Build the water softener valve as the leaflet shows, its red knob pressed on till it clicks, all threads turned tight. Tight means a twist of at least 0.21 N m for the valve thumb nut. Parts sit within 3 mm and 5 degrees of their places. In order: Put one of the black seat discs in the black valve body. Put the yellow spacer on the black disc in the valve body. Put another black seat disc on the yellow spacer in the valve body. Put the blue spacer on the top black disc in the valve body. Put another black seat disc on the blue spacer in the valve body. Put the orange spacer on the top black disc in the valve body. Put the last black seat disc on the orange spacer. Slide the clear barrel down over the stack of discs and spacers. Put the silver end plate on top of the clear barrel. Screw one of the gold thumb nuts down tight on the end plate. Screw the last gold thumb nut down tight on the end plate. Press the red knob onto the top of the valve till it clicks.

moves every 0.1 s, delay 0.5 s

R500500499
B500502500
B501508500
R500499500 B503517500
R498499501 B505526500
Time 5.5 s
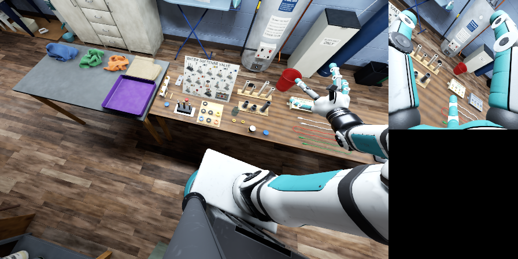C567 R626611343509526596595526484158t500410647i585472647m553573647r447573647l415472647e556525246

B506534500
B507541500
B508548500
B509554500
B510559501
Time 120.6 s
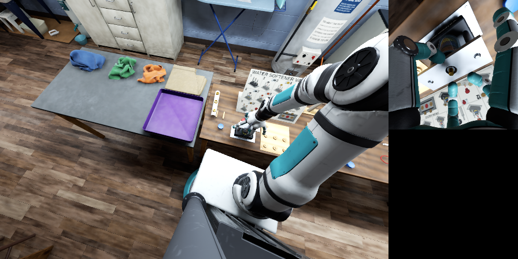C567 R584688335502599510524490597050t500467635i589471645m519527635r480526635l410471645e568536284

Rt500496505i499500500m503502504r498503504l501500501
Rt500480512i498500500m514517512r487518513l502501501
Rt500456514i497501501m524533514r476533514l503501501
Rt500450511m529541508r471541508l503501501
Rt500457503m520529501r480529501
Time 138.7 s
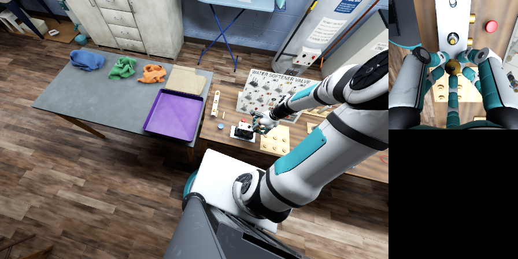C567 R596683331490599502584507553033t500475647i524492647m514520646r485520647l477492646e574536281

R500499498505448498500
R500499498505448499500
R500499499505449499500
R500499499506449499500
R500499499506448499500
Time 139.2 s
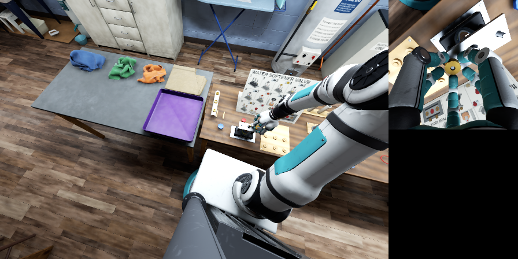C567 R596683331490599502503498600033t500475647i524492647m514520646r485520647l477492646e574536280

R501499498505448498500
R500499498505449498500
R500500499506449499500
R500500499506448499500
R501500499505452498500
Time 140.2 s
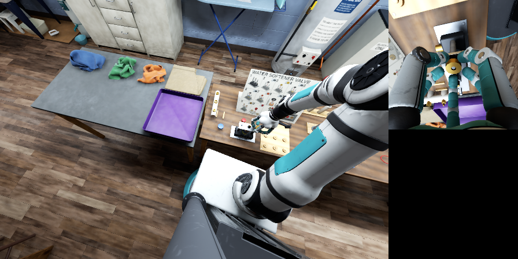C567 R596683331490599503407492465033t500475647i524492647m514520646r485520647l477492646e574536280

hold
R500499499t500501500r501499500
Rt500504500i496501500m498497500r503496500l503501500
R500500498t500505500i495501500m498496500r503495500l504501500
R500500499500502500500t500505500i495502500r504495500
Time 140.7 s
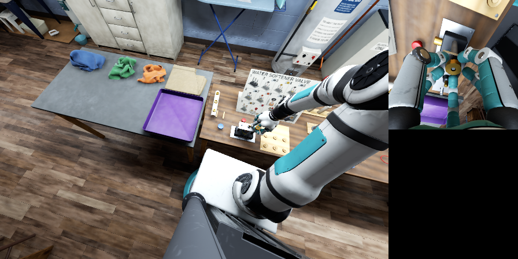C567 R596684331490599503423495436033t500475647i524492647m514520646r485520647l477492646e574536281

R500500499499506500500t500505500i495502500m497496500l504502500
R500500499498516500500t500500499i499500499m499500500r501499499l504502500
R500500499497529501500t500503499i497501499m498499499r503496498l501501500
R500500498496540501500t500507496i490503495m494493495r507490494l507502496
R500500498496546501500t500513494i484506491m490487491r510485490l513504492
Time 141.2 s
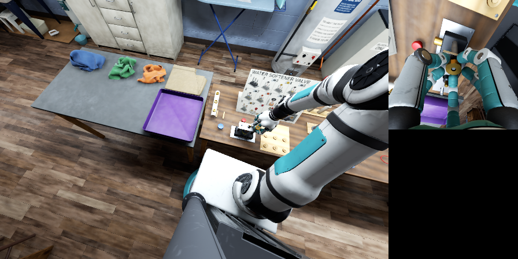C567 R596684331490599503423494437026t500479647i521493647m513518646r487517647l479493646e574536281

R500499498496549501500t500514492i482507489m488484489r512482488l516504490
R500499499495551502500t500514493m489485490r511483489
R500499499495551502500i483507490r512484489
R500499499495551502500t500513493m489486490l514504492
R499499499495552502500
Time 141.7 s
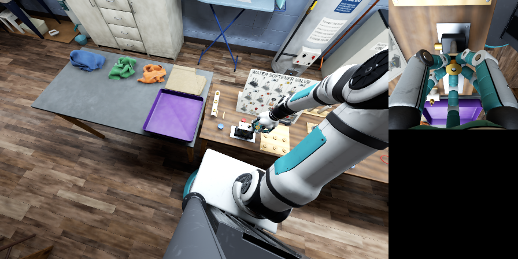C567 R596684331490600503404491473024t500480647i519493647m513517647r489516647l481494646e574536281

R499499499494553502500
R499499499494553502500
R499499499495553502500
R499499499495553502500
R499499499495553502500
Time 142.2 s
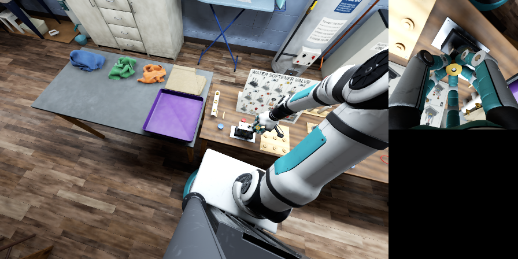C567 R596684331490600503429491570022t500481646i519494646m513516646r489515647l483495645e574536281

R499499499494553502500
R499498500494553502500m488487490r511485490l514503493
R499499500495553502500
R499499500495553502500
R500498500495553502500
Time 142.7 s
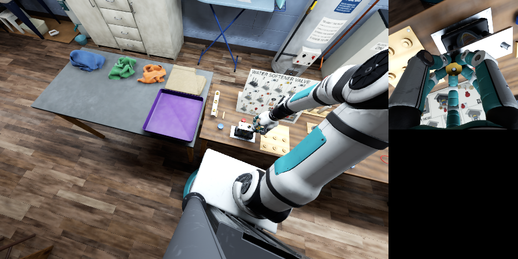C567 R596684331490600503521499598022t500481647i519494647m513515646r489515646l483495645e574536281

R500499500495553502500
R500499500496553502500t500514492i482506489m490487492r513487490l514505492
R500498500496552502500
R500498500495552502500
R500499500495553502500
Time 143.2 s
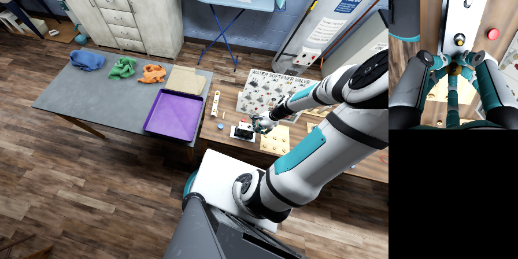C567 R596684331490600502593508535022t500481647i519494647m511515645r488514646l483493645e574536281

R500499500495553502500
R500498500495553502500
R500499500495553501500i482505490m491487492r514487490l515505491
R500499499496552501500
R500498499496550502500
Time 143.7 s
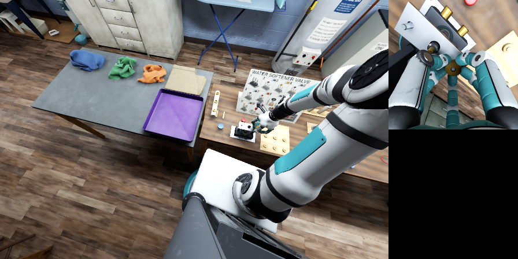C567 R596684331490599502580510440022t500481647i518494646m511515645r488514646l483493646e575536281

R500499499496545502500
R500499499496537501500
R500499499498522501500
R500499499500508501500
hold
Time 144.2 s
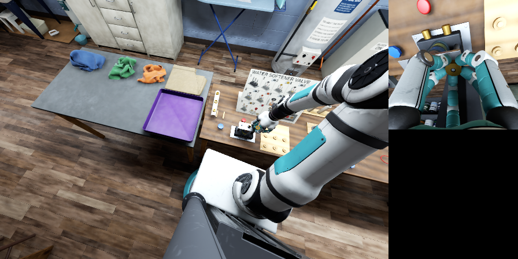C567 R596684331490599503494503400022t500481646i518494646m512515645r489515647l482494646e575536281

R500499499500500500500
hold
hold
Rt500511495i487505493m491490494r511487492l513502493
Rt500504498i495502498m497496498r504495497l505501498
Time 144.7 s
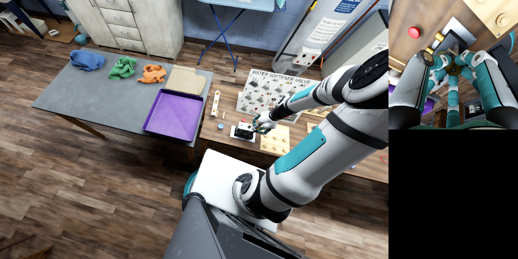C567 R596684331490599503451498413022t500481646i518494646m512515646r489516647l482495646e575536281

R500498499501498500500t500499500i500499500m501500500r500501500l499500500
R500497499501495500500
R500497499502487500500t500499500i500500499m500500499r500501500
R500497499503477500500i500500499m500500499l499500499
R500498498504464499500t500497499i502499499m501502499r499502499l497499499
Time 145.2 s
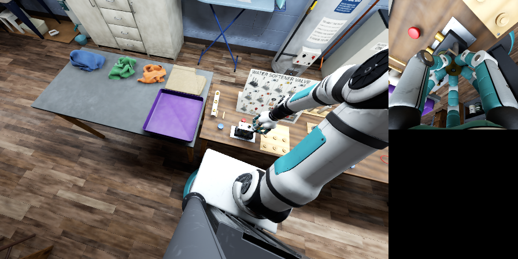C567 R596684331490599503451498413023t500481647i518494646m512516646r489516647l482495646e575536281

R501499498504453499500i503499500m502503500r498503499l496499500
R500499499505448499500t500497500
R500499499506448499500r498503500l498499501
R500499499506448499500t500499501m500500501r499501500
R500499499505448498500
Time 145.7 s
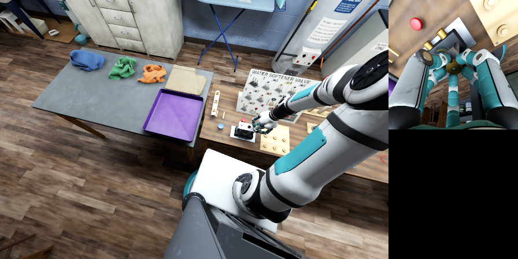C567 R596683331490599503484502401027t500479647i521493646m514517646r488518648l480494646e574536280

R500500499505448498500t500499500m499500500
R500499498505447499500m499500500
R501499498505447499500
R501499499506448499500
R500499499506448499500
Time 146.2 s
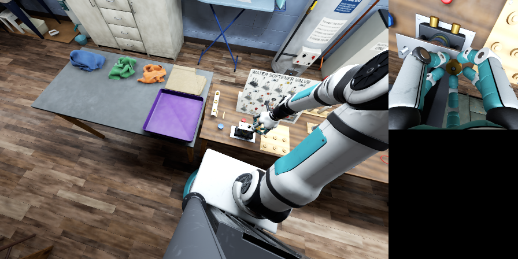C567 R596683331490599503573509432033t500476647i523492646m515520646r486521647l477493646e574536281

R500499499505448499500
R500499499505448498500
R500499499506448498500
R500499498505448499500
R500499498505448499500
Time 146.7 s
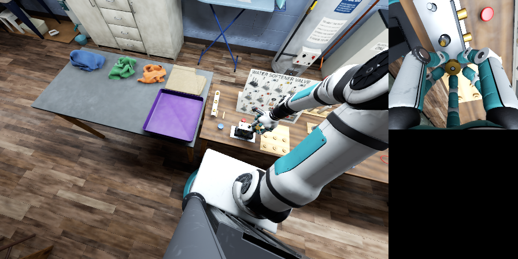C567 R596683331490599503596509525034t500475647i523492646m514520646r485521647l477493646e574536281

R501500499505448499500
R501499499505448499500
R500499499506447499500
R500499499506447498500
R500499498506448498500
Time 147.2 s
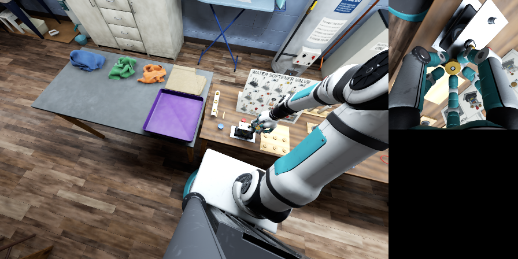C567 R596683331490599502532501595034t500475647i523492646m514520646r485521647l477493646e574536281

R500499499505448499500
R500499499505448499500
R500499499505448498500
R500499498506448498500
R500500498506448499500
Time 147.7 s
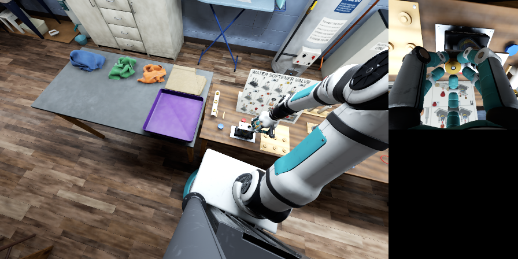C567 R596683331490599503439492579034t500475647i523492646m514520646r485521647l477493646e574536280

R501501499505448499500
R501501499505453499500
R500501499504460499500
R500500499503474499500
R500499499502489499500
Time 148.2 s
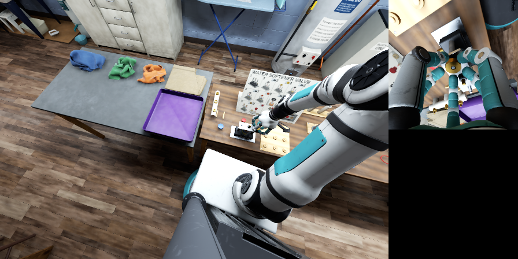C567 R596683331490599503401490492034t500475647i523492646m514520646r485521647l477493646e574536280

R500499498501498500500
hold
Rt500501500r501499500
Rt500504500i497501500m498497500r503496500l504501500
R500500499t500505500i496501500m497496500r503495500
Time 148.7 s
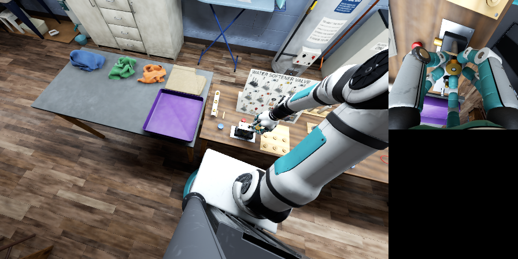C567 R596684331490599503423495436034t500475647i523492646m514520646r485521647l477493646e574536281

R500500499500503500500t500505500i496502500r503495499l504501500
R500500499499506500500t500505500i496502500m497496500r503495499l505501500
R500500499498517500500t500501499i499501499m499498499r501498499l501500499
R500500499497530501500t500506497i492503496m495493495r506492495l508502496
R500500499496541501500t500510494i486505492m490488491r509486491l513504492
R501499499495547501500r509487492
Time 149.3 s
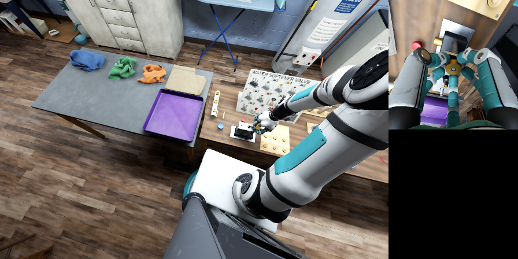C567 R596684331490599503423494437027t500479647i521493646m513517647r488517647l479494646e575536281

R500499498495550502500l511504494
R500499498495551502500t500510494i485505491m490488491r510487491l512504493
R500498498495551501500t500512493i483505490m489486490r511486490l514504492
R500498499495551501500t500512494
R500498499495552502500t500511494m488486490
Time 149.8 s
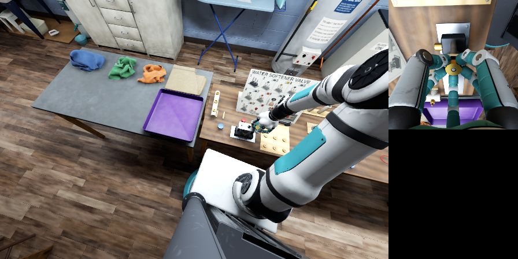C567 R596684331491600503402491484022t500481646i519494646m512516646r489515646l482494645e574536281

R500498498495553502500m488487490l513504493
R500498499495553502500
R499498499494553502500
R499498499494553502500
R499499499495553502500
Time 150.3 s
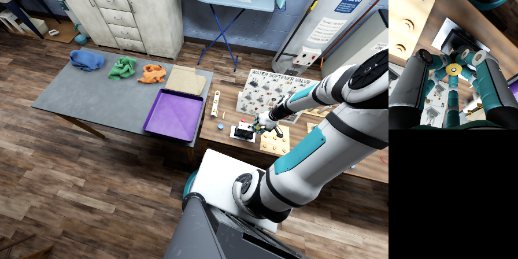C567 R596684331491600503431492572022t500481646i519493646m512515646r489515646l483495645e574536281

R499498499495553502500t500512494i483506490r510487492
R499498499495553502500
R499499499495552502500
R499499500495552502500
R499499500495553502500
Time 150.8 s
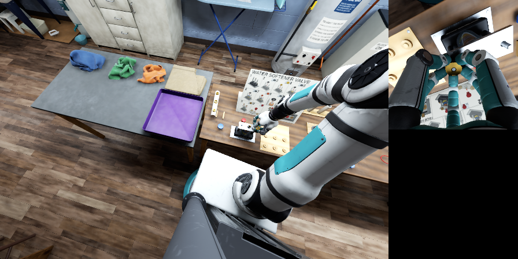C567 R596685331491600502523500597022t500481646i519493646m512515646r489515645l483495645e574536281

R500499500495553502500
R500499500495553502500
R500499500495553502500m488489492r511488492l514503493
R500499500496553502500
R500499500496553502500
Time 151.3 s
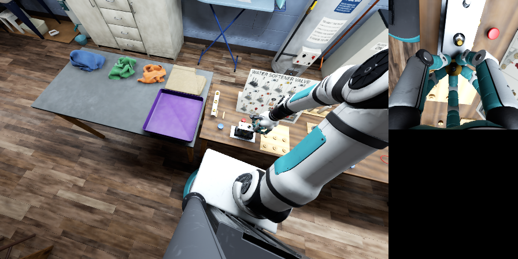C567 R596685331490600502594508534022t500480646i519494646m512515645r489515646l483494645e574536282

R500499500495553502500
R500499500495553502500
R500499500495552502500t500513493i484504491m490488492l515505492
R500499500496552501500
R500499500496550501500
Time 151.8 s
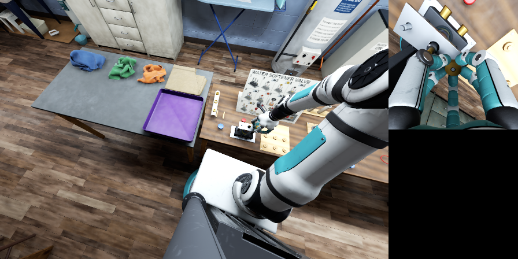C567 R596685331490599503578509439022t500480646i519494646m511515645r489515646l482493646e575536281

R500499500496544501500
R500499499496536501500
R500499499498521501500
Rt500510494i486502493m492490493r510489492l512505493
Rt500509495i488501494m493491494r509490493l510504494
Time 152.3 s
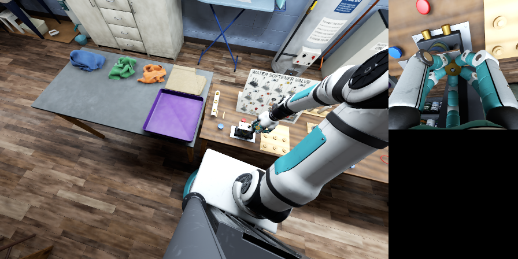C567 R596685331490599503492502400022t500481646i518494645m511515645r489515646l482494646e575536281

Rt500508496i489501495m493492495r509491494
Rt500506497i492501496m495494496r507493495l507503496
Rt500502499i497500499m498498499r502497499l503501499
Rt500500499i500501500m500501500r499500500l500500501
R500498499501499500500t500499500i501500500l499500500
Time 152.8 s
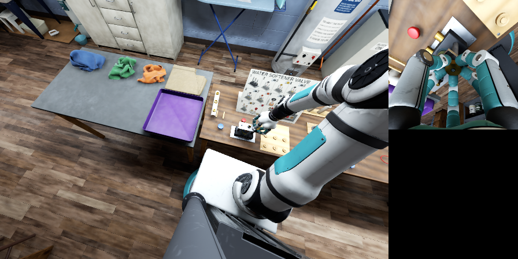C567 R596685331490599503451498413022t500481646i518494645m511516646r489516647l482494646e575536281

R500498499501495500500m500501500r500501500
R500498499501487500500t500499500m500500499r500501499l499500499
R500497499502477500500t500497499i502499499m501502499r499502499l498499499
R500498499504463499500t500497499m502502499l497499499
R501499499505453499500t500499500l498499500
R500499499506449499500i500499500m501500500
R500499499506448499500t500499501i500499501m501500501r499502500l499500501
R500499498505448498500i501499501
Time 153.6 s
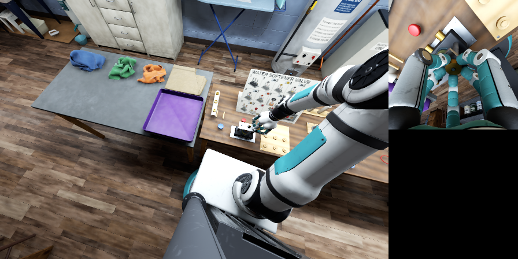C567 R596684331490599503464499407027t500479646i521494646m512518646r487517647l480494646e574536281

R500499498505448498500i501500501m501501501l499500500
R500499499506447499500i501500501
R501499499506447499500
R501499499505448499500
R500499499505448499500
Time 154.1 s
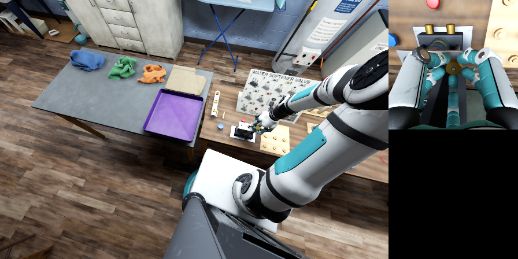C567 R596684331490599503550508414031t500477646i522493645m514519646r486519646l477493646e574536281

R500499499505448499500
R500499498506448498500
R500499498506448498500
R500499499505448499500
R500500499505448499500
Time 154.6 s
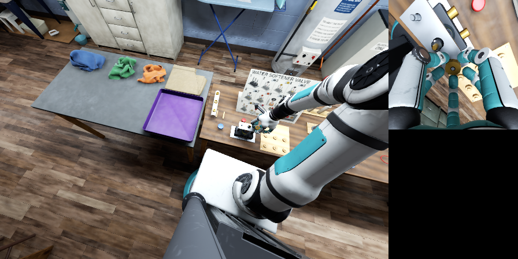C567 R596684331489599503599511496033t500476646i523492646m515520646r486520646l477493646e575536281

R500500499505448499500
R501499499505448498500
R501499499506447498500
R500499498506447499500
R500499498505448499500
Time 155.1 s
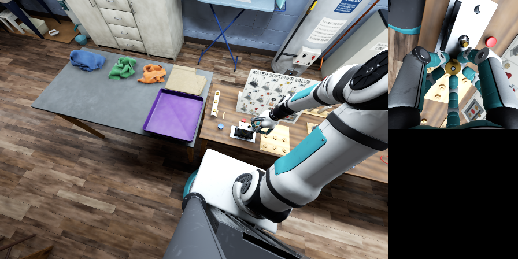C567 R596683331490599502559504581033t500476646i523492647m515520646r486520646l477493646e575536281

R500499499505448498500
R500499499505448498500
R500499499505448499500
R500499499506448499500
R500499499506448499500
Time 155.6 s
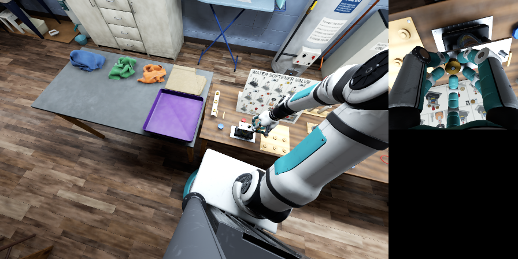C567 R596684331490599503464494593033t500476646i523492647m515520646r486520646l477493646e574536281

R500500498505448498500
R501501498505448498500
R500501499505453499500
R500500499504460499500
R500500499503474499500
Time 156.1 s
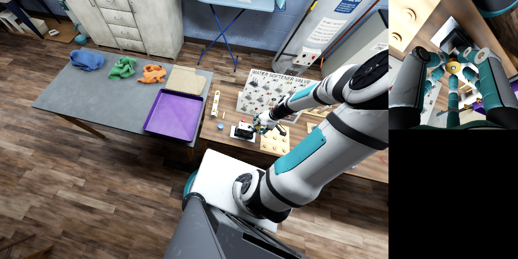C567 R596683331490599503403490521033t500476646i523492647m515520646r486520646l477493646e574536281

R500500499502489500500
hold
R501499498
hold
Rt500503500i496501500m498497500r502497500l503501500
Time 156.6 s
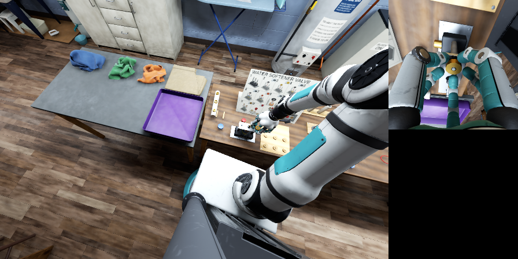C567 R596684331491600503420494440033t500476646i523492647m515520646r486520646l477493646e574536281

R500500499500501500500t500504500i495501500m497497500r502496500l504501500
R500500499499503500500m497496500r502496500
R500500499499506500500t500504500i495502500m497496500r503496500l504501500
R500499499499517500500t500504500i500501500m497496500r503496500l504501500
R500499499497530501500t500501500i497501499m499498499r501498499l502500499
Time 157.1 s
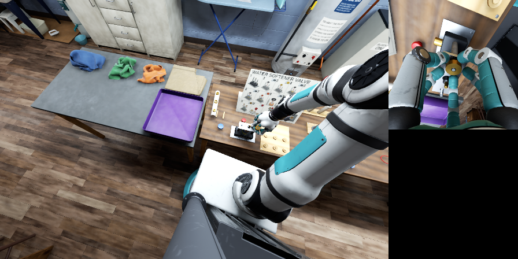C567 R596684331490599503423495436033t500476646i523492647m515520646r486520646l477493646e575536281

R500500499496541502500t500505497i490504495m494492495r505492495l508502496
R500500499495547501500t500509494i483506490m490487490r509487490l514505491
R500499499495550501500t500512493i481507488m488486489r510485489l516505490
R500499499495550501500t500511494i482507489r509486490l515505491
R500499499495551501500r508486491
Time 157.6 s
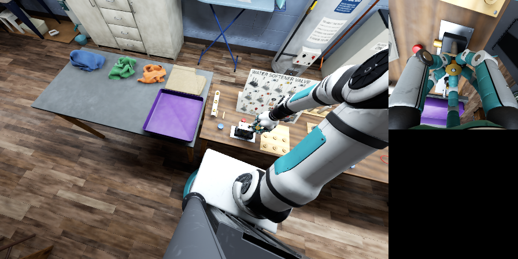C567 R596684331491600503412493453025t500480647i520493648m512517648r488517647l481494647e575536281

R500498499495552502500
R500498499495552502500
R500499499495552502500
R500498499495553502500
R500498499495553502500
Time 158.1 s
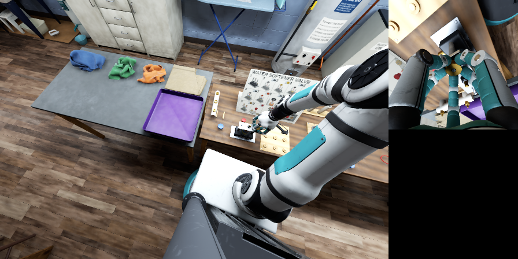C567 R596685331491600502409491540022t500481645i518493646m512515646r489516645l483494645e575537282

R500499499494553502500
R500498499494553502500i482508489m490486490r508487492l513506492
R500498499495553502500
R500499499495553502500
R500498499495553502500
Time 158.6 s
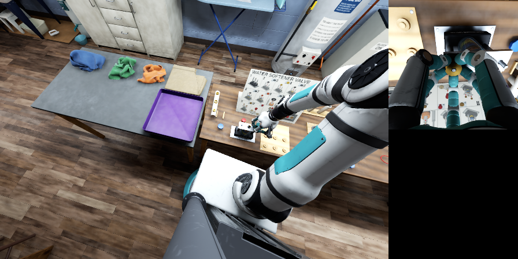C567 R596685331490599503474495596022t500481645i518493647m511515646r489515645l483494645e575537282

R500498499495553502500m490487491r507487493l513506493
R500499499495553502500
R500498499495552502500
R500498499495552502500
R500499499495553502500
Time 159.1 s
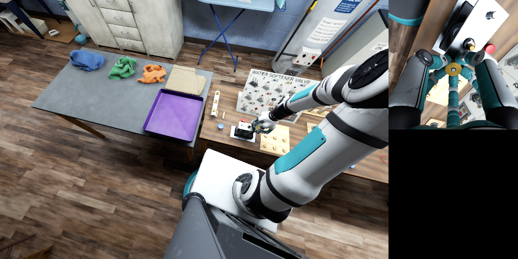C567 R596685331490599502574506567021t500481646i518493647m512515646r490515645l483494645e575537282

R500499499495553502500
R500499499495553502500
R500499499495553502500t500512493i483508489m492487492l515507491
R500499499495553502500
R500499499495552502500
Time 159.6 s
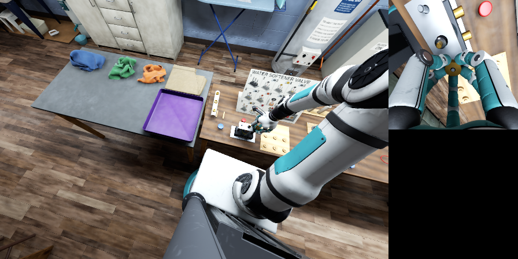C567 R596685331490599503596510475021t500481646i518493647m511515645r489515645l482493646e575537282

R500498499495552501500
R500498499495550501500
R500499499496544501500
R500499499497536501500
R499498499499521501500
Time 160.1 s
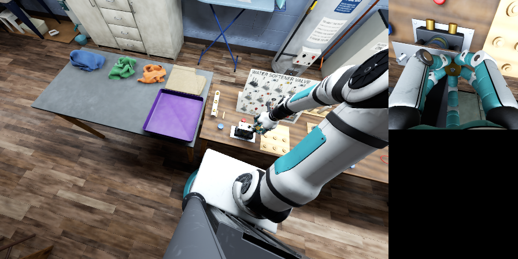C567 R596685331490599503530506405022t500481646i517493646m511515645r488515646l481493646e575537282

R500498499500507501500t500509495i487507492m494488494r507488493l513506493
R500499499t500510495i485507491m493487493r508487492l515507492
R500499499500500500500t500509495i487507492m494488493r507488492l513506492
Rt500507496i489506494m495490495r506490494l511505494
hold
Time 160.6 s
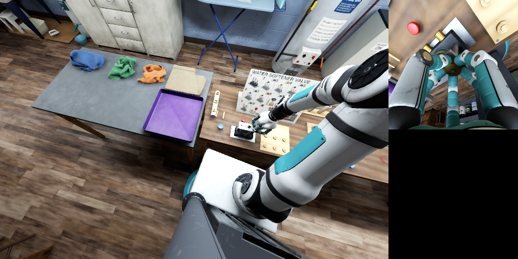C567 R596685331491600503453498412022t500481645i517493646m511515645r488516646l482494646e575537282

Rt500505497i492504495m497492496r504492496l508504495
Rt500502500i497502499m499497499r502497499l503501499
R500498499t500499500i500500499m500501500r500501500l499500500
R500498499501498500500i501500500
R500498499501495500500m500501499r499501499
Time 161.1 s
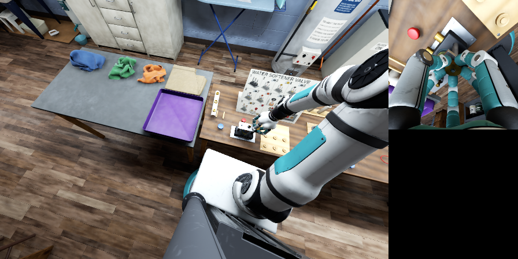C567 R596685331490599503451498413023t500481645i518493646m511516646r488516646l481494646e575537282

R500497499501487500500t500499500m501500500l499500500
R500497499502476500500t500498500i501499500m502501500r498502500l498499500
R500498499504463499500i502499499r499501500
R500499499505453499500m501501499
R500499498505449499500i502499500m501501500r499501500l498500500
R500499499506448499500t500499500i502500501m501501500
R500499499506447499500t500498501i502500501m501501501
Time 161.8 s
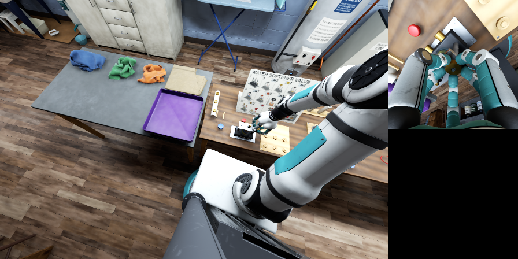C567 R596684331490599503464499407027t500479646i520493646m512518646r487518646l480493647e575536281

R500499498506447499500
R500499499506447498500t500498501r500501500
R501499499505448498500
R500499499505448499500
R500499499505447499500
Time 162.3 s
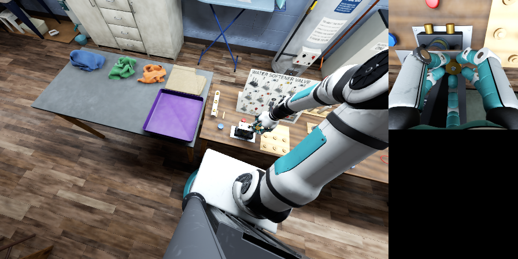C567 R596684331490599503551508414031t500477646i522492646m514519646r485519646l477493647e575536281

R501499498506447499500
R500499498506447499500
R500499499505448498500
R500499499505448498500
R500500499505447499500
